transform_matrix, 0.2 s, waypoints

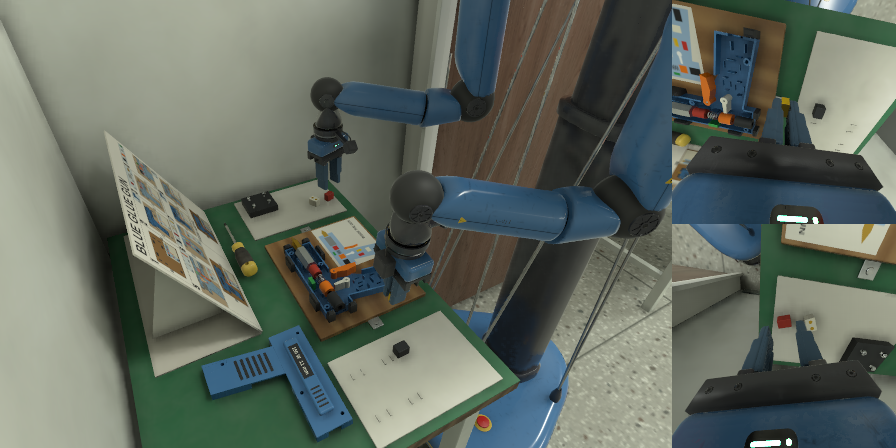R 343 -323 843, 0 0 -100, 91 42 0, 34. L 378 95 863, 1 -11 -99, -10 99 -11, 10. Base. Camera 660 542 1432, -28 -73 -62, -93 37 -1
right matrix: -0.422 0.907 0.003 0.343 0.907 0.422 -0.002 -0.323 -0.003 0.002 -1.000 0.843; gripper: 0.034
left matrix: -0.995 -0.101 0.011 0.378 -0.101 0.989 -0.112 0.095 0.001 -0.112 -0.994 0.863; gripper: 0.010
base: 0.000 0.000 0.000

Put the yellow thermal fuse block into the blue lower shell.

right matrix: -0.425 0.905 0.003 0.344 0.905 0.425 -0.001 -0.322 -0.002 0.002 -1.000 0.843
left matrix: -0.995 -0.100 0.011 0.386 -0.101 0.991 -0.093 0.045 -0.002 -0.094 -0.996 0.863; gripper: 0.007
base: 0.001 0.000 0.000
